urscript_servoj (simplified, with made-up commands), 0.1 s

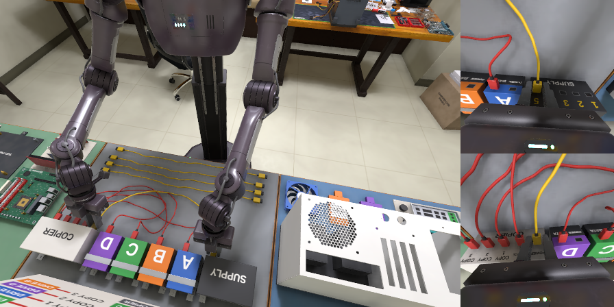R joints 10 25 -4 75 -35 -55 51, 562 -353 813, 38 -8 -92, 20 98 0, 22. L joints 36 -4 -24 43 -13 -60 24, 645 53 811, 29 -5 -96, 20 98 1, 22. Torso joints 839. Base. Camera 782 101 1540, -58 0 -82, -1 100 1
right: servoj([0.1741, 0.4418, -0.0758, 1.3157, -0.6138, -0.9663, 0.8857])
right: rq_move(204)
left: servoj([0.6289, -0.0772, -0.4132, 0.7499, -0.2305, -1.0534, 0.4272])
left: rq_move(204)
set_torso([0.839])
set_base([0.000, 0.000, 0.0000])

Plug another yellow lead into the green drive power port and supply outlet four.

right: servoj([0.1680, 0.4353, -0.0476, 1.3490, -0.6452, -0.9995, 0.9042])
left: servoj([0.6102, -0.0683, -0.4038, 0.8118, -0.2440, -1.0955, 0.4336])
